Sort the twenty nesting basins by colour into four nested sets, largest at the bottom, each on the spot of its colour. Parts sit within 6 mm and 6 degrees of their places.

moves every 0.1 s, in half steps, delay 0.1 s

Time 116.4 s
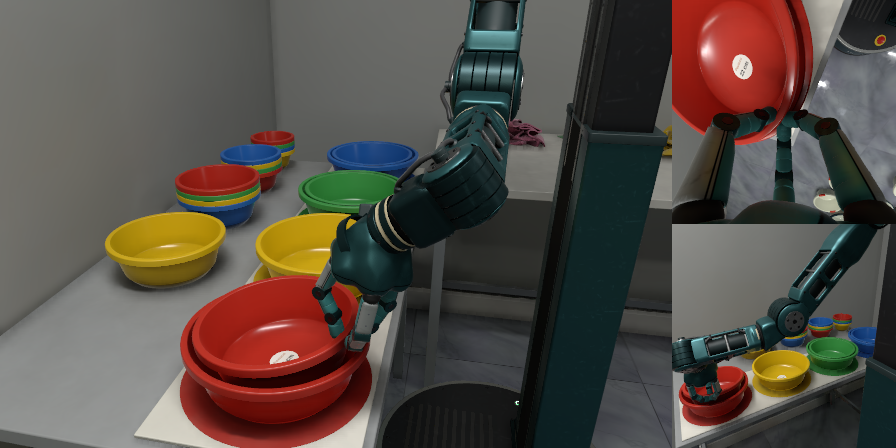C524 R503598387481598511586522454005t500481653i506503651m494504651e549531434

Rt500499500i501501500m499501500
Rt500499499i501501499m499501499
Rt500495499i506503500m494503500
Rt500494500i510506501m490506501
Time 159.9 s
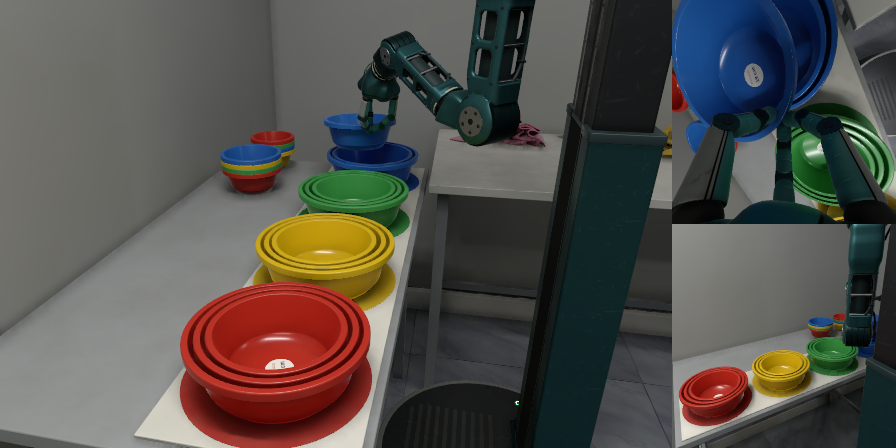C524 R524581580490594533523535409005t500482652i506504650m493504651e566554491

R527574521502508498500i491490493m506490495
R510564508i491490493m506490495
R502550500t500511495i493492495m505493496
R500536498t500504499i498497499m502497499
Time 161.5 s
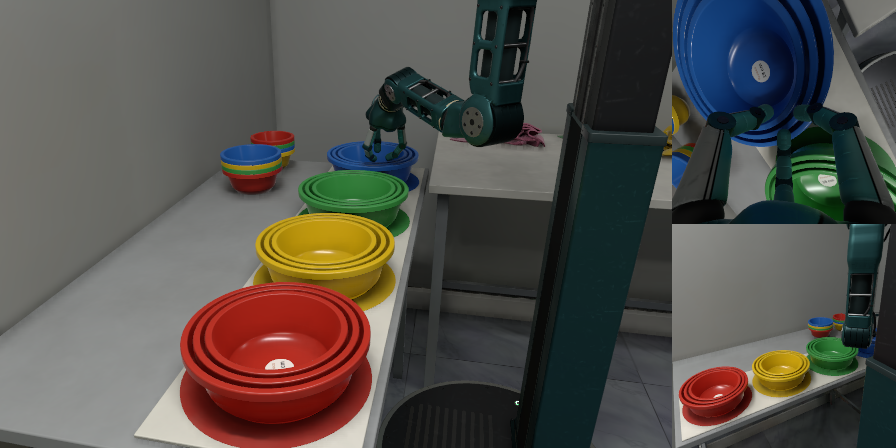C524 R524595583492594534521535409029t500477653i519511652m480511652e567554491

R420470494490494498500
R406480495490492498500i501500500
R402488493490492496500
R402492493490492496500
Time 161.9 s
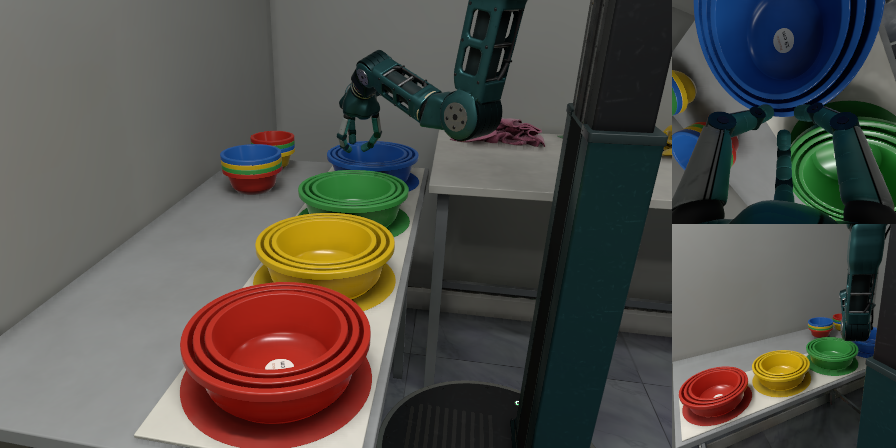C524 R505590581493596527527528408030t500477653i520512652m480512652e557553501

R402494493490492498500
R402496493490492498500
R402498493490492498500
R402500493490492498500
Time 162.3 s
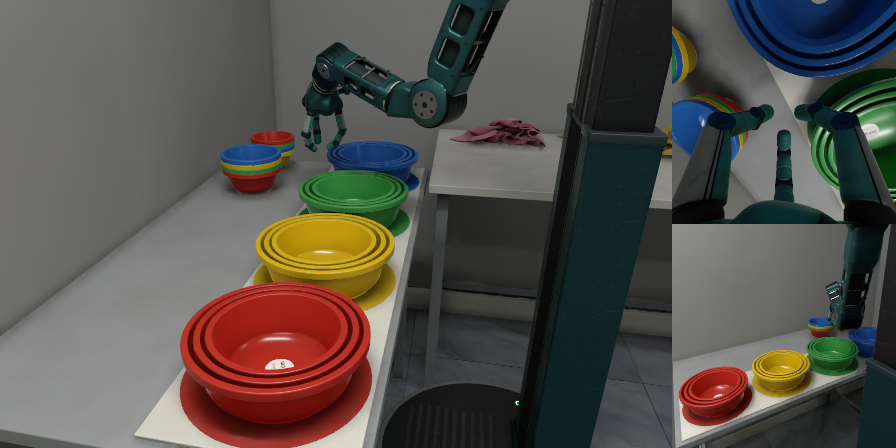C524 R483589579494598519533520408030t500477653i520512652m480512652e542548511

R402502493490490498500
R402502493490490498500
R408502493492492496500
R422504494494494498500
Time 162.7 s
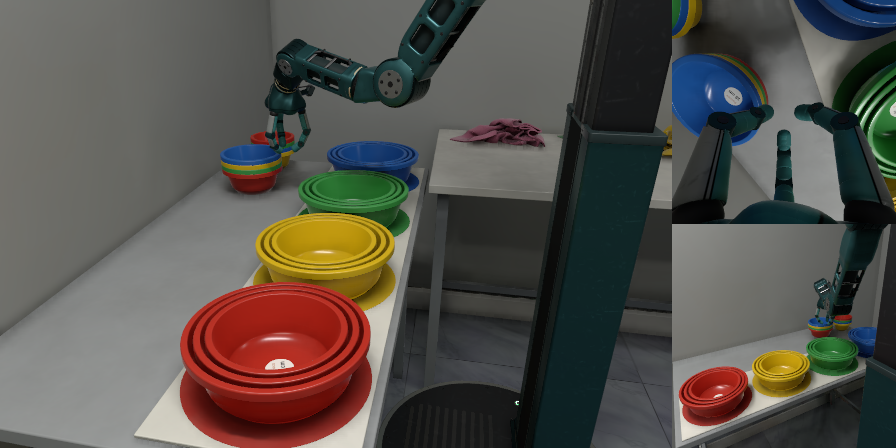C524 R464590578495599512539513409030t500477653i520512652m480512652e530542516

R438506496494494500500
R456510497496496500500
R472510497498498500500
R488506498
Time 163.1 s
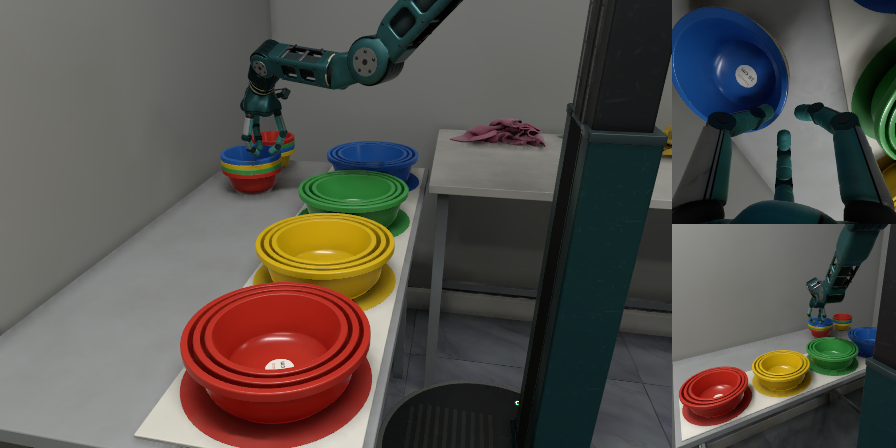C524 R452592577496600508542509410030t500477653i520512652m480512652e518532521

hold
hold
hold
R500500500
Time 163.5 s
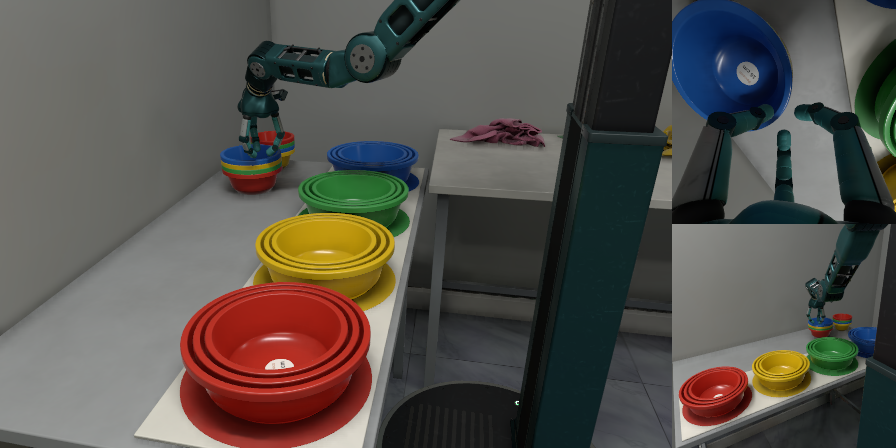C524 R451592576496600508542509410030t500477653i520512652m480512652e516531521

R500508500
R500522500
R500530500t500506499i496498500m504498500
R500530500
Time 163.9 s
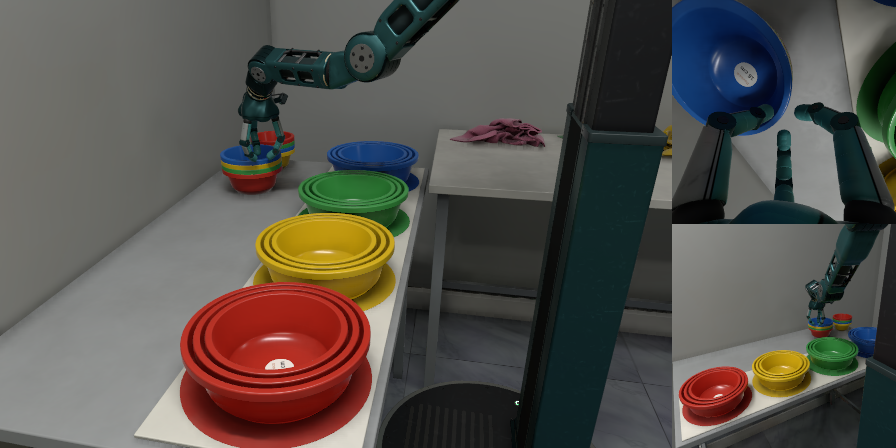C524 R451596576496600508542509410028t500478653i520511652m480511652e516530522

R500522500t500506500i496498500
R500512500t500499500i496498500m504498500
R500506500t500499500i496498500m504498500
Ri496497500m504498500
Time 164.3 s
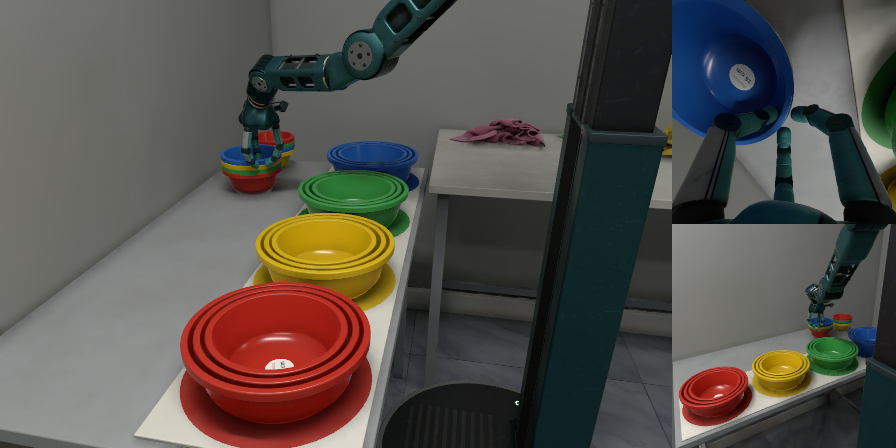C524 R451599577496600508542509410019t500481653i515508653m485509652e515529522

Ri496497500m504498500
Ri496497500m504498500
Ri495497500m504498500
Ri495497500m504498500
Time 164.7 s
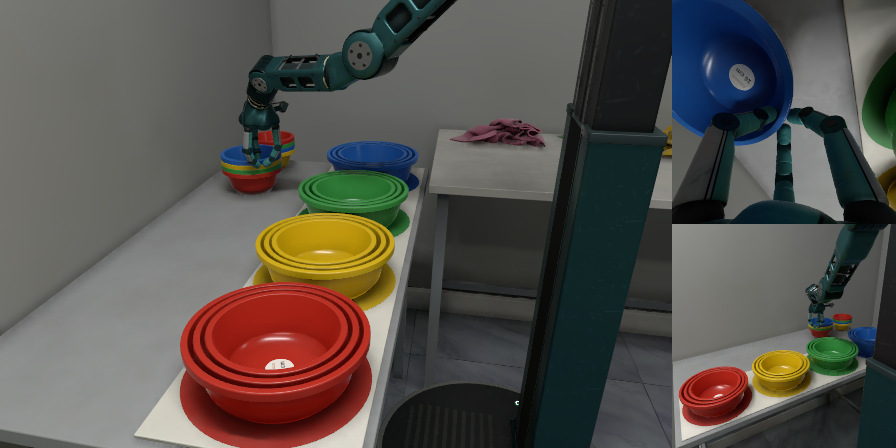C524 R451600577496600508542509410012t500481653i510506653m489506652e515529522

Ri499500500m504497500
Rt500501500i498499499m501499500
Rt500507497i492495495m506497496
Rt500512495i486492491m511493492
Rt500514493i484490489m515491490
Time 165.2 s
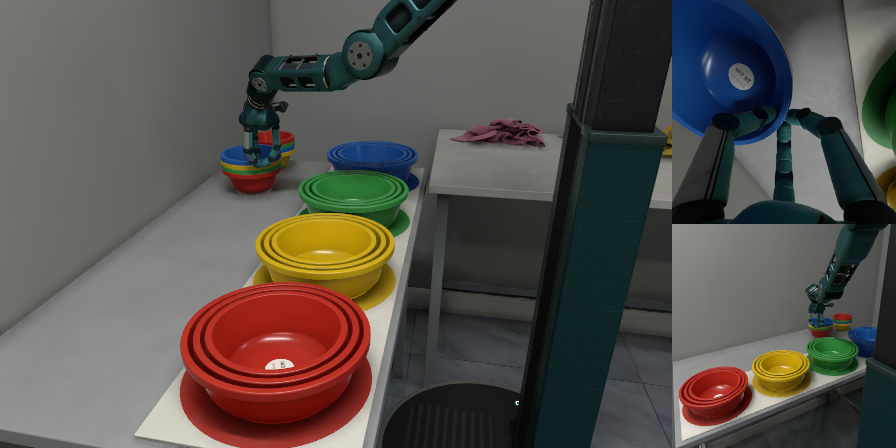C524 R451600577496600508542509410007t500481652i507504652m492504652e515529522

Ri485491490m513492491
hold
R500492498506500504500t500513494i486491491
R502480498518500509500i486491491m512492492
R502468496526500511500
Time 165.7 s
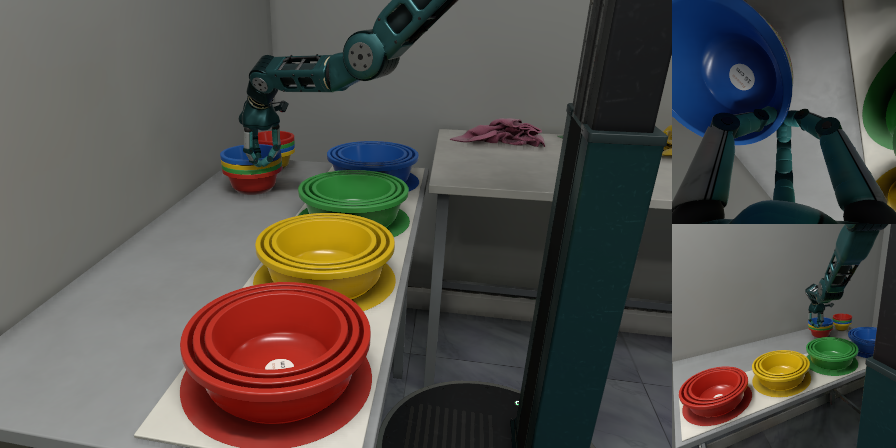C524 R451599577495599510542511410005t500482652i506504652m493504651e516531521

R502460496524500509500
R500452498516500508500t500514493i487491491m511492492
R500446500i487491491m511492492
R500450500i487491491m511492493
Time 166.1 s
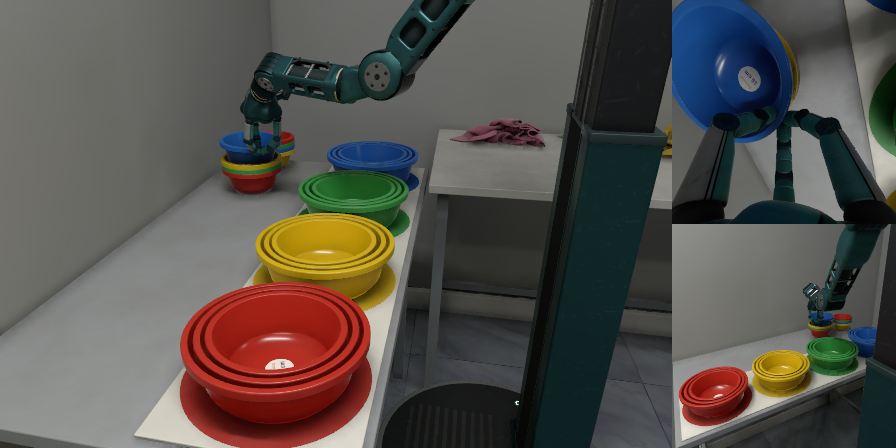C524 R451589576487596526540529413005t500481652i506504652m494504651e523539514

R500460500i488491491m510492493
R500476500i488490491m510492493
Rt500515493i488490492m510492493
R500498500i488490492m510492493
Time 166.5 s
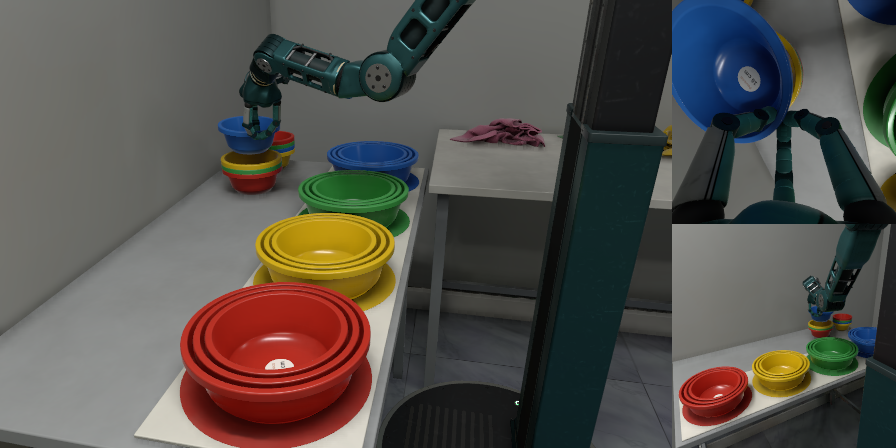C524 R451582576487596526540529413005t500481652i506504651m494504651e523538514

Ri488490492m510492493
Ri488490492m510492493
R500496500500508500500i488490492m510491493
R504494498500522500500i488489491m510491493
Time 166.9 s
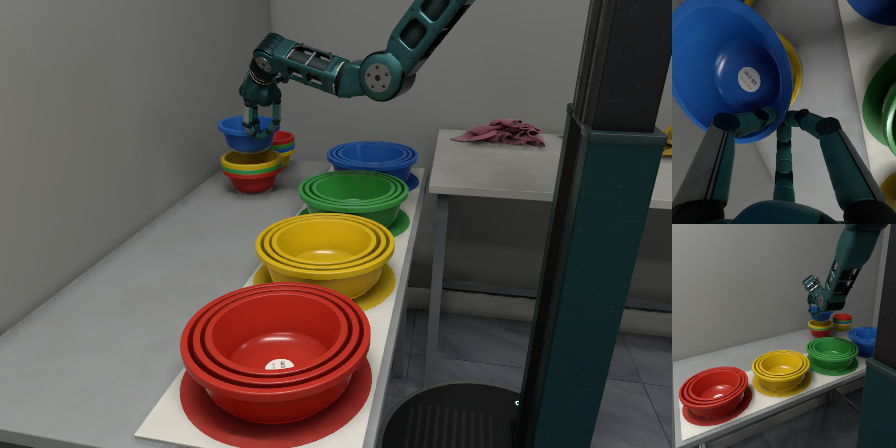C524 R451581577488596526540529413005t500482652i506504652m494504651e522538515

R506494496500534500500i488489491m510491493
R508496496498538498500i489489491m509491493
R506496498498536498500i489489491m509491493
R508496502498536498500t500515492i489489491m509491493
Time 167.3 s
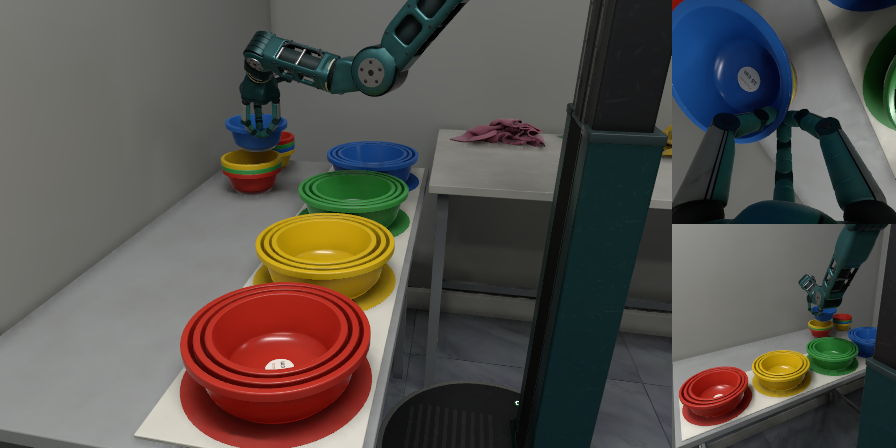C524 R452580576495596527517528405005t500482652i506504651m494504651e517534515

R510496504498538500500i489489492m509491493
R510498506500538500500i489489492m509491493
R510498508500536500500i489489492m509491493
R512498510498536500500i489489492m509491494
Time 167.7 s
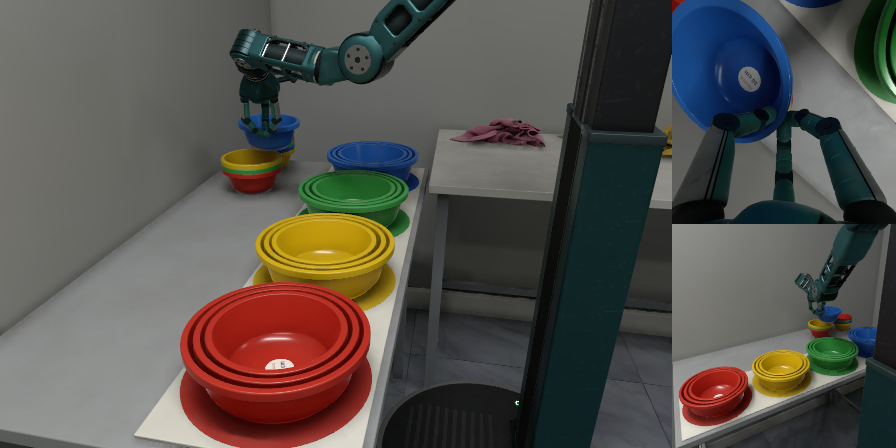C524 R454580577502596527493527404005t500482652i506504651m494504651e512529516

R516498512498536500500i490489492m508491494
R522498513498536500500i490489492m508491494
R534498517496534500500i490488492m508491493
R551498519496528500500i490488492m508491494
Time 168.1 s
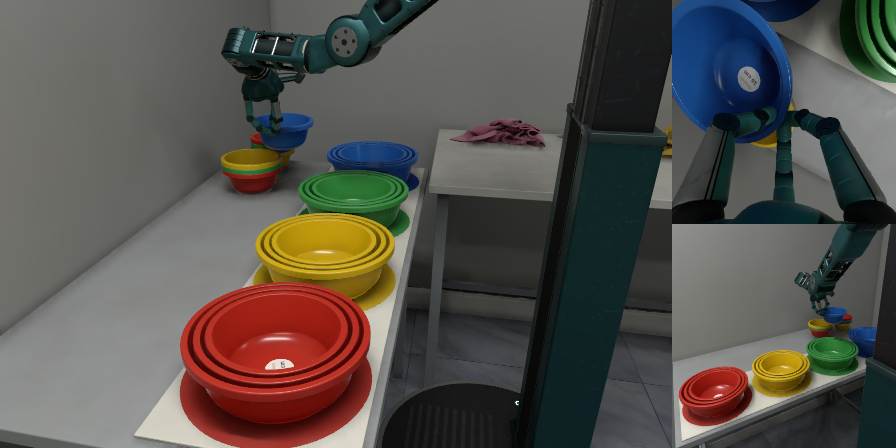C524 R459580580509597524464525410005t500482652i506504651m494504651e507521521

R564500516496516500500i490488492m508491494
R578500512496500500500i490488492m508491494
R586500508496488500500i490488492m508491494
R596500505498476500500i490488492m508491494
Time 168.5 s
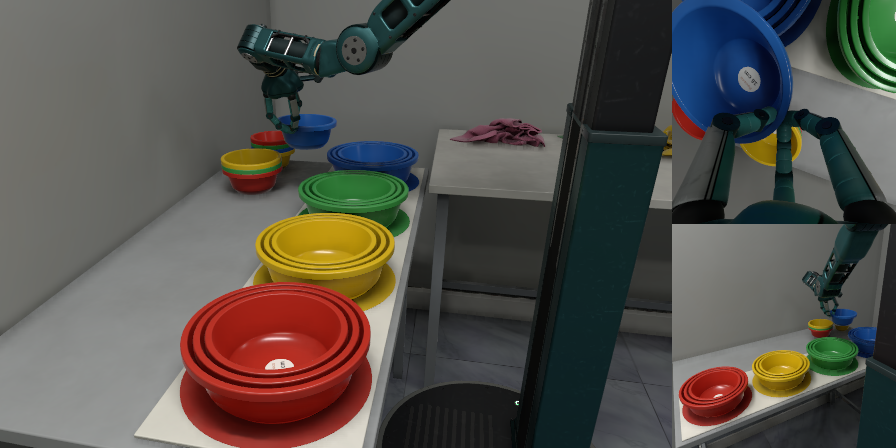C524 R474580583510598520457522412005t500482652i506504651m494504651e519533521

R602500503498468502500i490488492m507491494
R604498503498464502500i491488492m507491494
R602498505498464500500i491488493m507491495
R600498507496464498500t500516492i491488493m507491495
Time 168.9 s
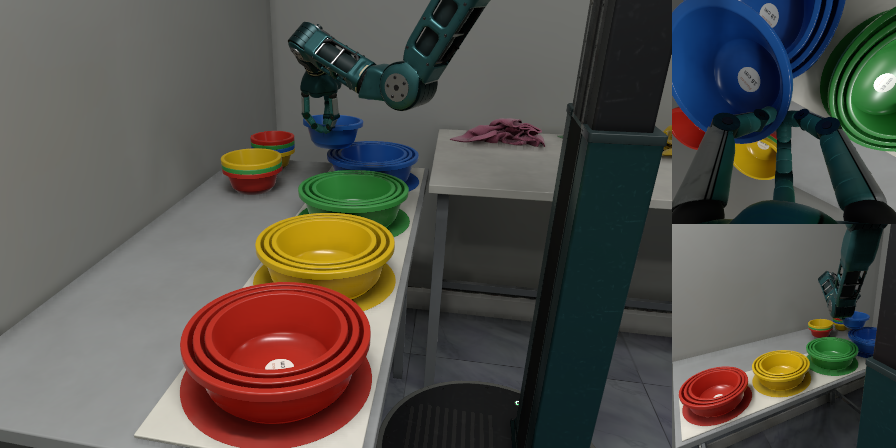C524 R496580584503598519479519404005t500482652i506504651m494504651e541547514

R600502509496464500500i491488493m507491495
R600514511498464500500i491488493m507491495
R594528511498468498500i491488493m507491495
R570548508498476498500i491488493m507491495
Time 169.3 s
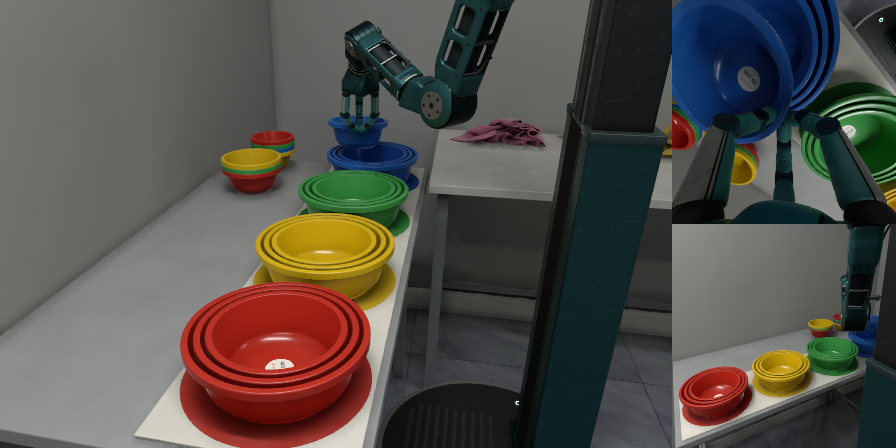C524 R518582586499599516506516402005t500482652i506504652m493504651e556552507

R542566507500484500500i491488493m507491495
R518564503500492500500i491488493m507491495
R504550500t500512494i493492495m505493496
R500534500t500504498i498497498m502498498
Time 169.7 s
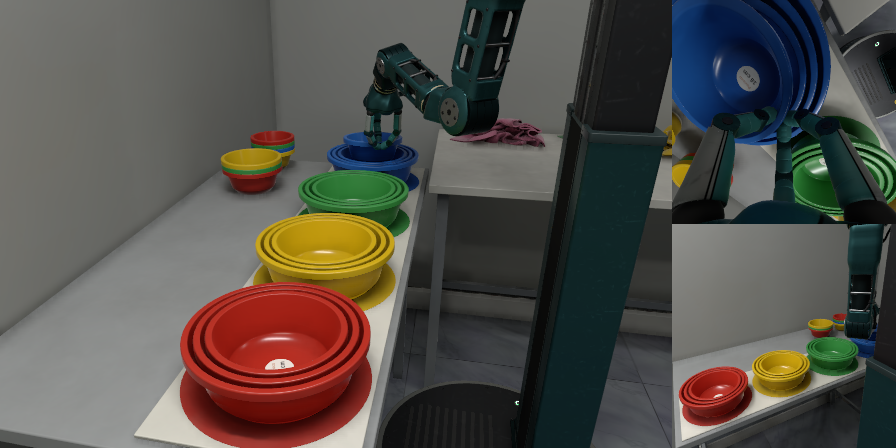C524 R526595587497599515516515402005t500482652i506504652m493504651e560553503

R500524498t500499500i501500500m499500500
R500512498t500499500i501501500m499501500
Rt500499500i502501500m498501500
R500500500t500499500i502501500m498501500
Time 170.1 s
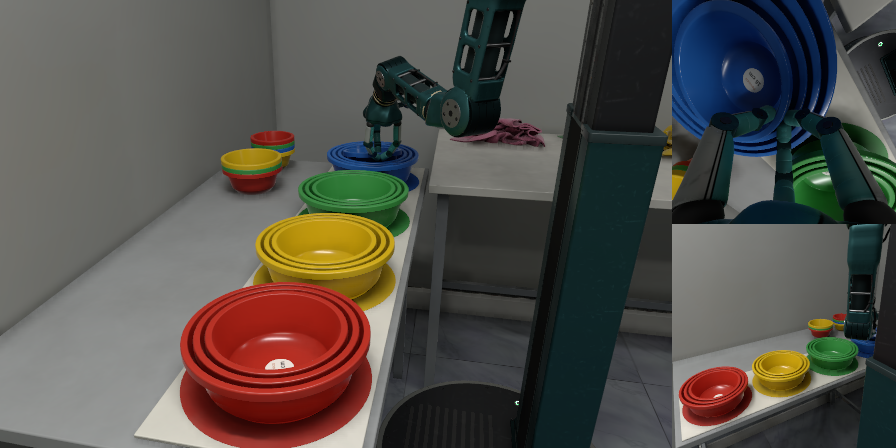C524 R526599587497599515516516402009t500479653i508505652m492505651e561553502

Rt500495499i507504500m493504500
Rt500494500i510506501m490506501
Rt500497500
R496498500i506504500m494503501
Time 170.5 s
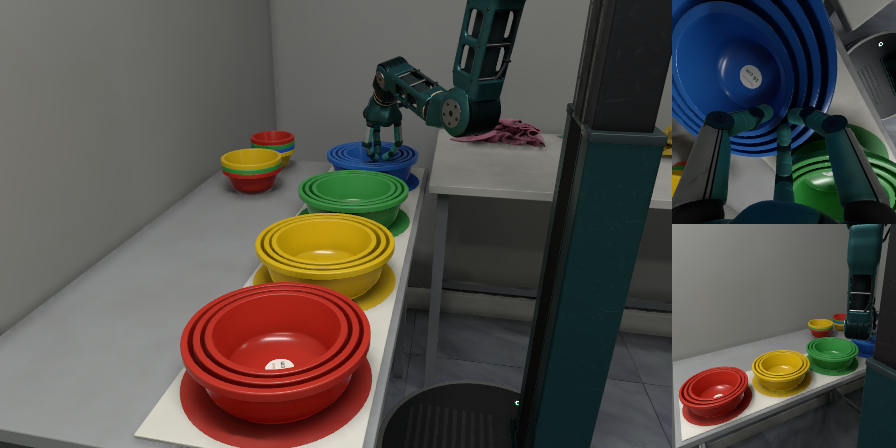C524 R526599587497599515516516402024t500474652i515509652m485509652e561553502

R480484497500496500500t500502500
R460470495500492500500t500502500i502501500m498501500
R432472492500490500500t500502500
R408480489500488500500
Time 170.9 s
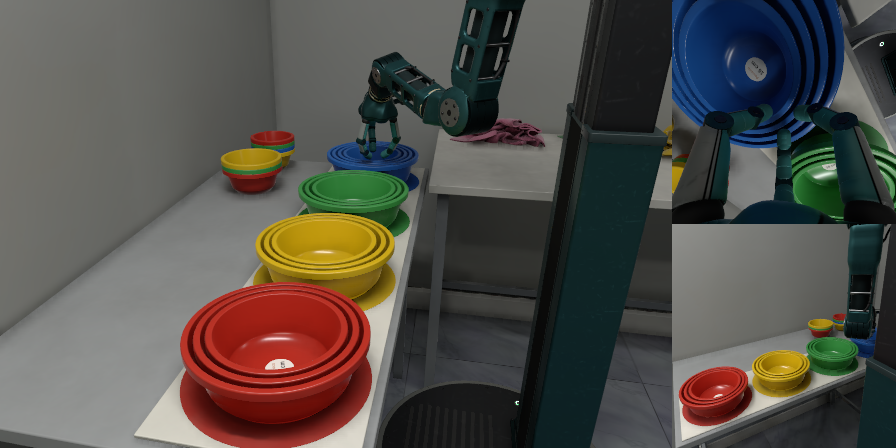C524 R520595586497599515520516403030t500476653i520511652m480511652e558553505

R396486487500486500500
R394492487498484500500
R394496487498484500500
R396498487498484500500
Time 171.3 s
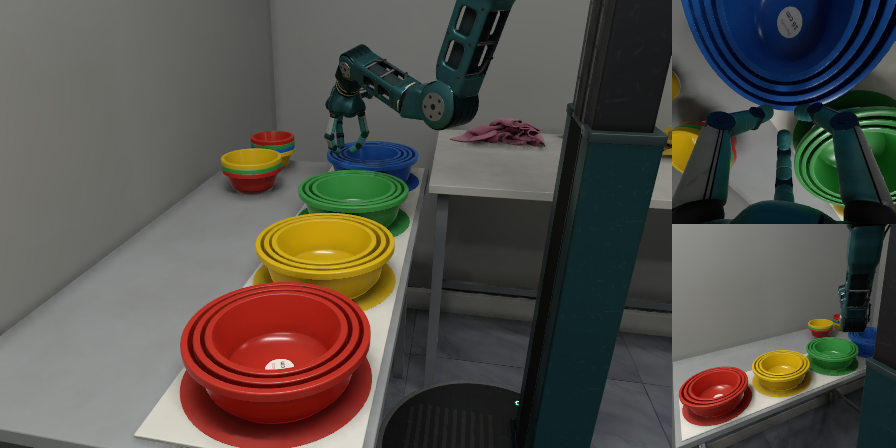C524 R497592583496599514530515406030t500477653i520511652m480512652e547550511

R394498487498484500500
R394500487496484500500
R394502487496484500500
R400504489496484500500
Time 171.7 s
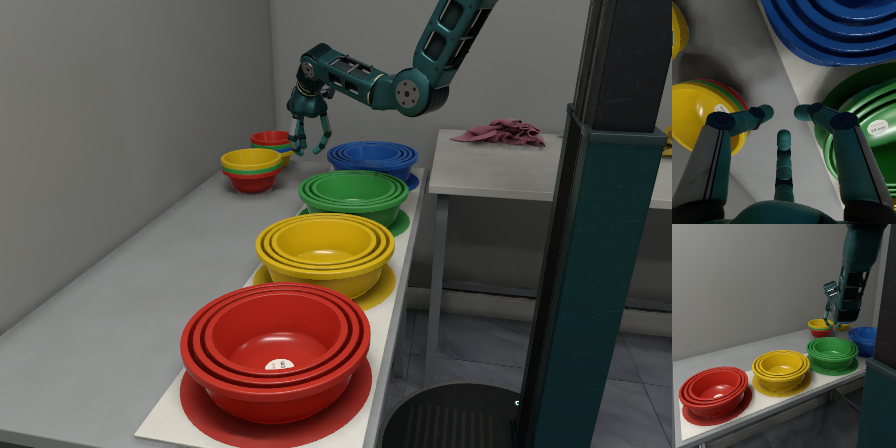C524 R477592580495599512540513409030t500477653i520511652m480512652e537545515

R412504490496488500500
R430506492496490500500
R450510493496492500500
R470510497498494500500
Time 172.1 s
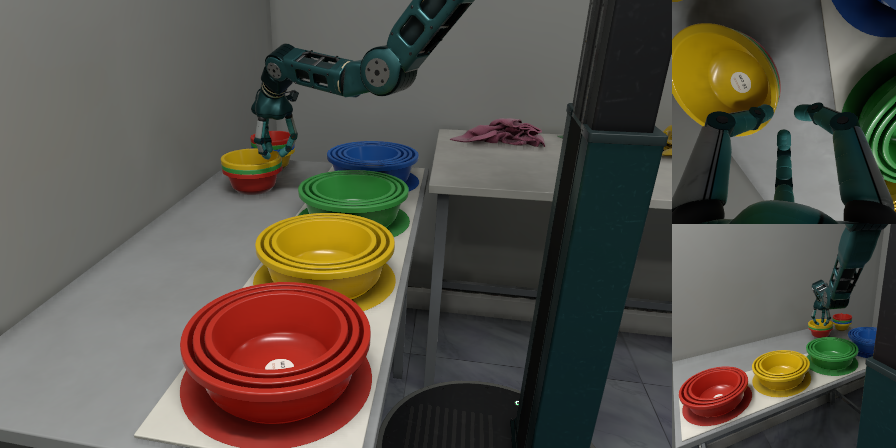C524 R456594578496600508550509414030t500477653i520511652m480512652e521534521

R486506498
hold
R500500500
hold
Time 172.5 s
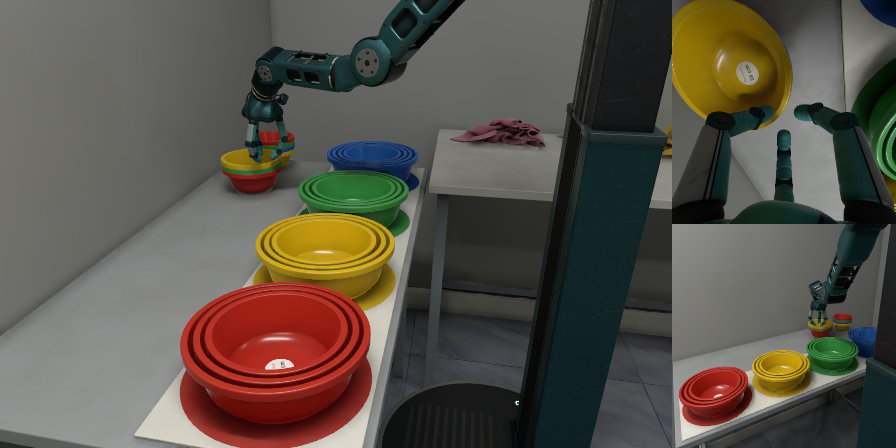C524 R453595577495600507552509415030t500477653i520511652m480512652e519533522

R500502500
R500514500
R502528500t500503500i498499500m502499500
R502530500t500505500i496498500m504498500
R500526500t500505500i496498500
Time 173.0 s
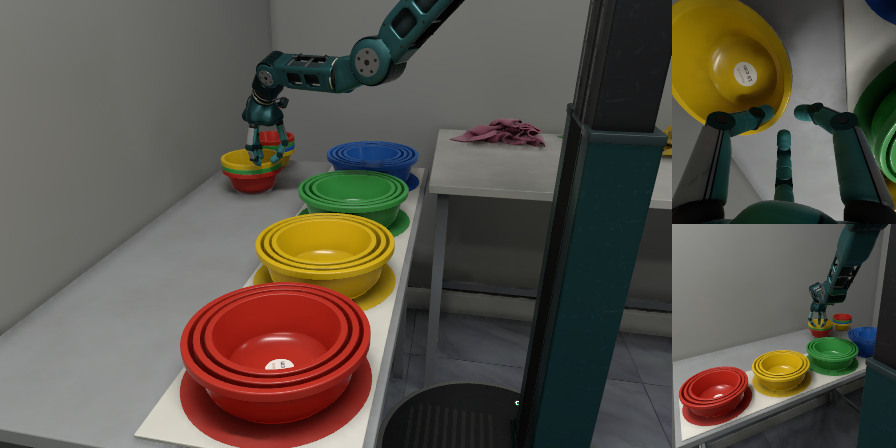C524 R453599577496600507552509415027t500478653i519511652m481511652e519532522

R500518500t500505500i496497500m504498500
R500510500t500499500i496497500m504498500
Rt500498500i496497500m504498500
Ri495497500m504498500
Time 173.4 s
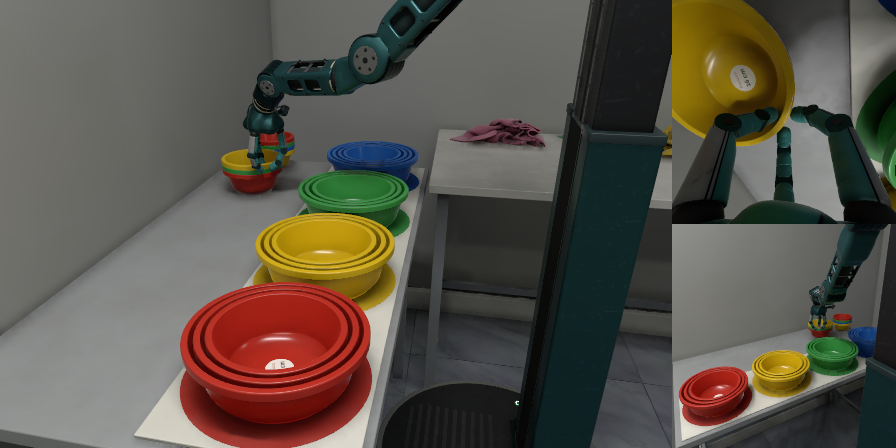C524 R453603578495600507552509415018t500481653i514508653m485509652e518531523

Ri495497500m504498500
Ri495497500m504498500
Ri495497500m505497500
Ri494497500m501500500
